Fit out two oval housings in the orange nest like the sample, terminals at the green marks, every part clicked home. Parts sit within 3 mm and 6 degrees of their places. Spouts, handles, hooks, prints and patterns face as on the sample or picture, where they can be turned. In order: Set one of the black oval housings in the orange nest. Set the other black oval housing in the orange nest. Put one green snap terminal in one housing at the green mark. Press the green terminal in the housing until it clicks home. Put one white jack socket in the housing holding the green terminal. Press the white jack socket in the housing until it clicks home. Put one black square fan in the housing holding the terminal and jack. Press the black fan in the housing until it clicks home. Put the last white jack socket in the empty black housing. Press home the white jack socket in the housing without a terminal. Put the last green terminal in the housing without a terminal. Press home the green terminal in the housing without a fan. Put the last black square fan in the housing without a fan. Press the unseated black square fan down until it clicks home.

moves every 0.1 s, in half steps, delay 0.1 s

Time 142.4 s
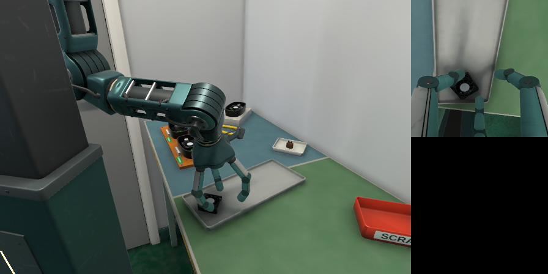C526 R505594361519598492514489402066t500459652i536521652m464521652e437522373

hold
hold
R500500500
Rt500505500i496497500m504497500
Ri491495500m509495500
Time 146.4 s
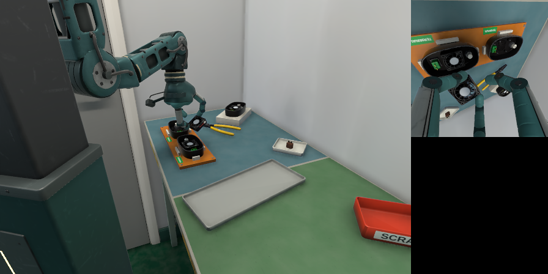C526 R483574442515587547517451585044t500465653i519511649m470517652e441523373

R468508573483426500500
R464516574476428502500
R459520574469428503500
R453522568462432505500
R447520561457438505500
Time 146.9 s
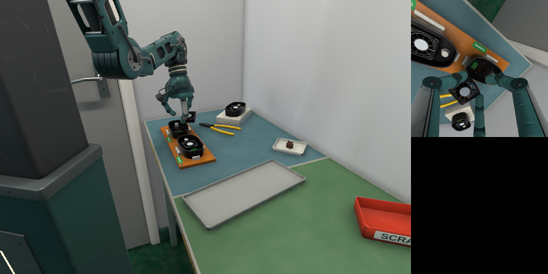C526 R473578461487595528459469586044t500465653i519511649m470517652e449519395

R447522544460450504500
R455526528469460503500
R473530509480476503500
R489528500
R497520497t500509497m512494497
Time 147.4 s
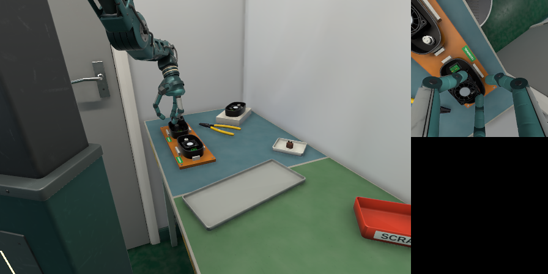C526 R462585469480598495430490571044t500465653i519511649m470517652e450505422

R501508498
hold
hold
Rm512494496
Rm512494496
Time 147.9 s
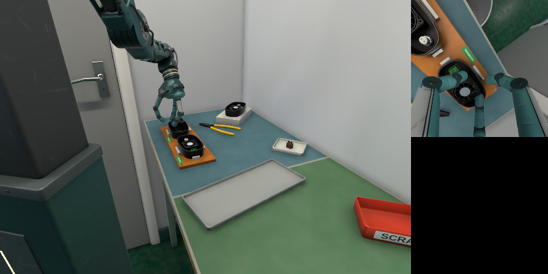C526 R462586468480598495431489571044t500465652i519511649m470517652e450504423

Rm512494496
Rm512494496
Rm512495496
Rm512495496
R500502500m512495496
R502512501m512495496
R502520501m512495496
R502522501m512495496
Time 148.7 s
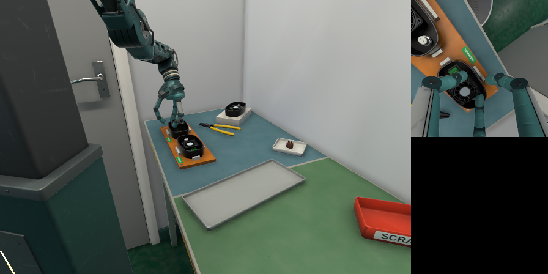C526 R462588468480598495431489571044t500465652i519511649m470517652e450504424

R502520501m512495496
R500518500m512495496
R500512500m512495496
R500506500m512495496
R501502498500498500500m512495496
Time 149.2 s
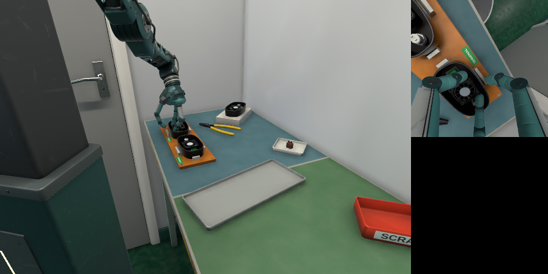C526 R462592468480598495431489571044t500465652i519511649m470517652e451500428

R500500500500494500500m512495496
R498500499500492500500t500507498m509496498
R498500499500494500500t500502499m503499499
Rt500499500m499500500
Rt500499500i501501500
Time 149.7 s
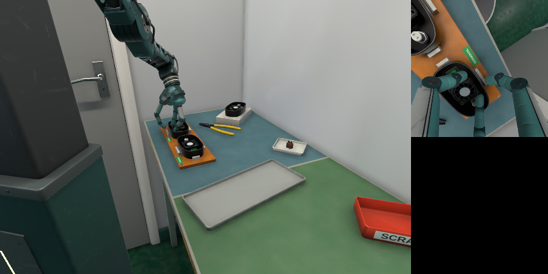C526 R462592468480598494428489568045t500464652i519511649m469518652e451501428

Rt500498500i502501500m499501500
Rt500497500i503502500m498501500
Rt500495500i504502500m497502500
hold
Rt500495501m500500499
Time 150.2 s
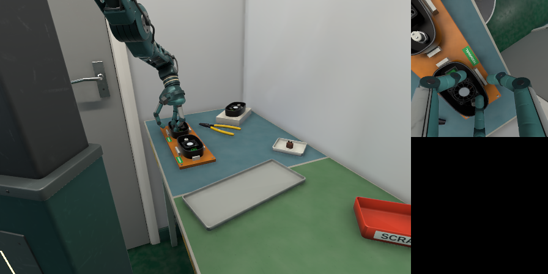C526 R462592468480598494428489568051t500463652i522513649m466519652e451501428

Rt500495501m501500500
R503500499t500494501
R503490499
R504480500501500498500t500494501
R511480500502500494500
R516486504504500489500t500501500i504502503m502499500
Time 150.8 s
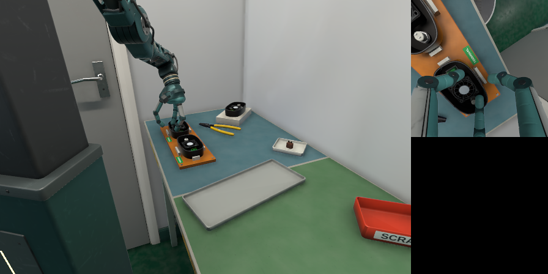C526 R462591468480598494428490568055t500458652i523513649m466519652e450502426

R521494506504500482500t500510500i499499504m507496500
R522500508506500479500t500512500i495497503m510494500
R522504508506500479500t500513500i492495501m510494500
R519502507507500481500t500513500i496497500m510494500
R511500504504500489500t500512500i496498500m504497500
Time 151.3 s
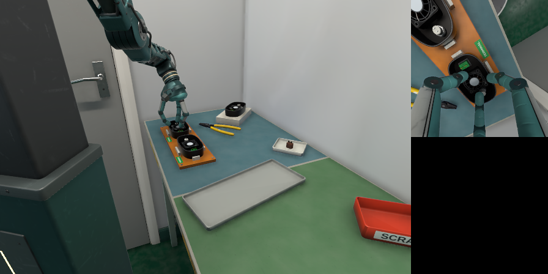C526 R468589470495600499427497568040t500468653i520512653m475514652e448505423

Rt500506500i498499500m504497500
Rt500502499
Rt500504498i494496498m507496498
R502500501t500504500i497499500m502499500
R503502499i496498500m504498500
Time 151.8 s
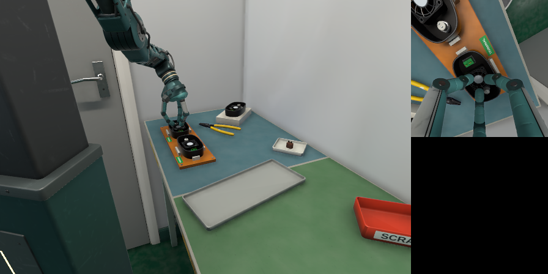C526 R470589470500600500427500568023t500479652i516509652m482510652e448505422

R504502500t500503501i497498501m503498501
R503502499t500505500i496498500
Rt500505500i496497500m504498500
R500502500t500505500i495497500m505497500
R500504500t500505500m505497500
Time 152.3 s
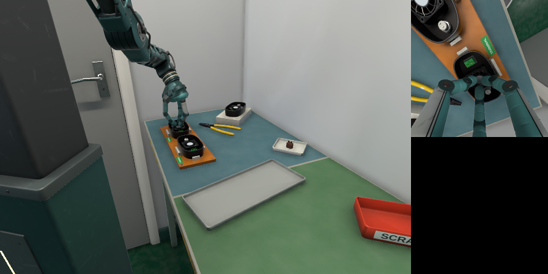C526 R470590470500600500427500568011t500486652i510506652m487507653e448505422

R500504500t500505500i495497500m505497500
R500504500t500505500m505497500
R500506500i498499499m503498499
R500508500t500505498i493496497m506496497
R500510500t500505497i493496496m507496496
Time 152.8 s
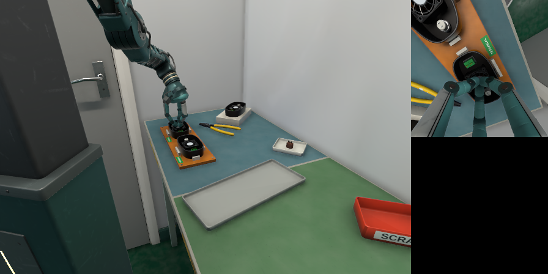C526 R470591470500600500427500568000t500492653i507504654m492504654e448505423

R498516499t500508496i489493494m510494494
R498520499t500516491i479488486m520489486
R496526499t500522486i472484478m527484478
R496530499i472484478
R496532499
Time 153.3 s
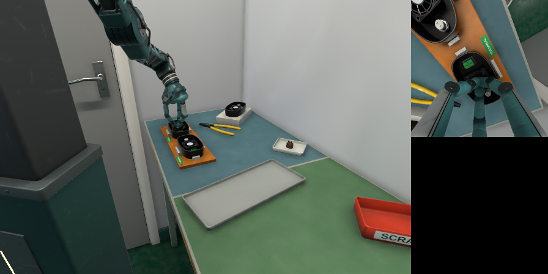C526 R470591470500600501427500568000t500493652i505503652m494503652e448502426

hold
hold
hold
R502516501t500519489i475486482m524486482
R504504500t500510494i486492491m514492491
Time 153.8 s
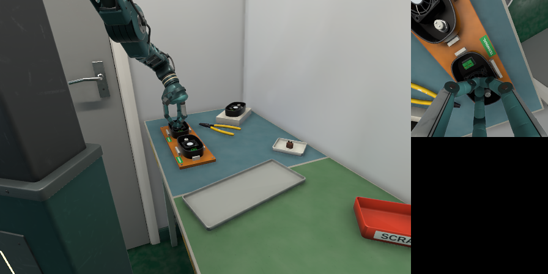C526 R470592470500600500427500568000t500494652i505503652m494503652e448501427

R504500500t500499499i499499498m501499498
R503498499t500496500i504502500m497502500
R501496498
R500488496
R501474498
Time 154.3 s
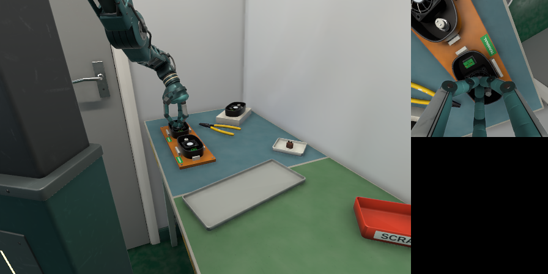C526 R470591471500600500427500568003t500490652i508505652m492505652e448505424

R500462500t500497500i503502500m497502500
R499446502t500491500i508504500m492505500
R500434500t500486500i512507500m488507500
R501432498505500498500t500483500i515509500m485509500
R501440498508500497500t500483500i516509500m484509500
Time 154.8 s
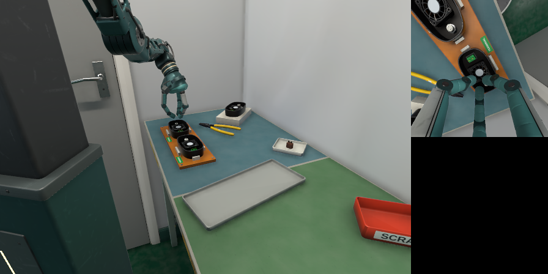C526 R470580470500600501427500568019t500481652i515509652m485509652e447508418

R499460497500500500500t500483500i516509500m483510500
R500478500493500502500t500482500i516509500m483510500
R501492503493500502500t500482500i517510500m483510500
R501498503
hold
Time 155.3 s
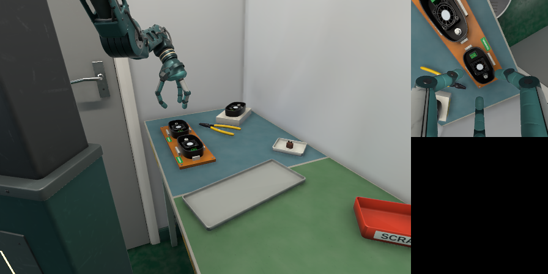C526 R470570470500600500427500568075t500453652i539522652m460523652e447509417

hold
hold
hold
hold
hold
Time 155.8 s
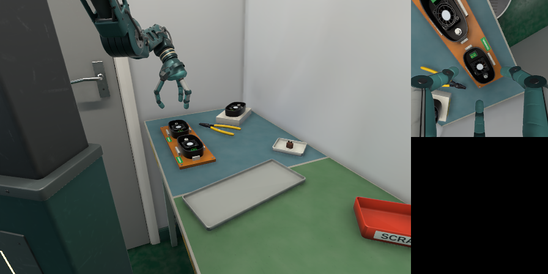C526 R470570470500600500427500568090t500447652i546527652m454527652e447509417

hold
hold
hold
hold
hold
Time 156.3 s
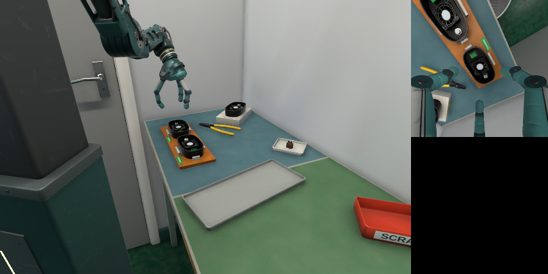C526 R470570470500600500427500568090t500447652i546527652m454527652e447509417

hold
hold
hold
hold
hold
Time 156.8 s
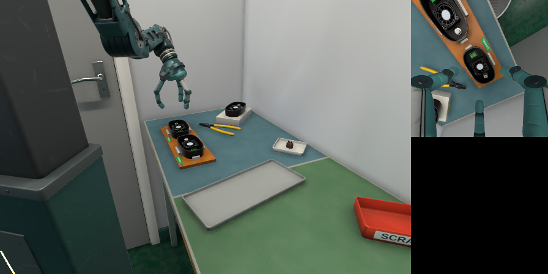C526 R470570470500600500427500568090t500447652i546527652m454527652e447509417

done
